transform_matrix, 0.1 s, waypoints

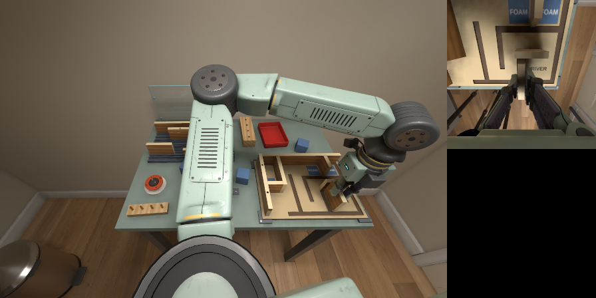R 388 -399 83, 0 0 -100, -23 -97 0, 11. Base. Head -14 49. Camera 232 -19 542, 64 -16 -75, -24 -97 0
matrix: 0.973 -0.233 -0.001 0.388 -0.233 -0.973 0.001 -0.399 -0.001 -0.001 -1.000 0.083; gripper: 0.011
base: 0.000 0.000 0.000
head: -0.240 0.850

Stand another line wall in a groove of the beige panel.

matrix: 0.972 -0.233 0.000 0.388 -0.233 -0.972 0.000 -0.399 0.000 0.000 -1.000 0.080; gripper: 0.000
head: -0.228 0.853
